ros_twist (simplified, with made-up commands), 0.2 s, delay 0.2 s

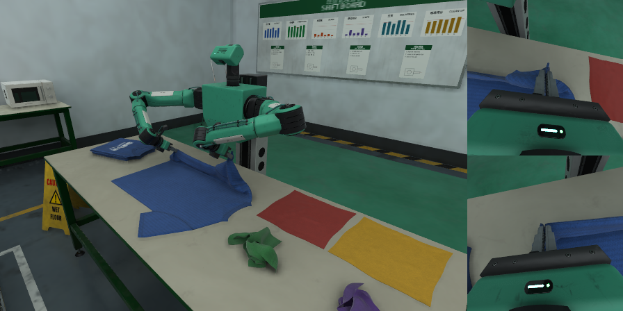R 311 -238 887, -79 -1 -61, -1 100 0, 4. L 314 231 982, -78 -1 -63, -1 100 1, 4. Base. Camera 1148 1065 1459, -67 -64 -37, -70 72 0

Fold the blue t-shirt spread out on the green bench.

right_twist: {linear: {x: 0.027, y: 0.003, z: -0.034}, angular: {x: 0.02, y: 0.16, z: 0.00}}
right_gripper: {position: 0.001}
left_twist: {linear: {x: 0.075, y: 0.001, z: -0.091}, angular: {x: -0.03, y: 0.22, z: 0.00}}
left_gripper: {position: 0.002}
cmd_vel: {linear: {x: 0.000, y: 0.000}, angular: {z: 0.00}}
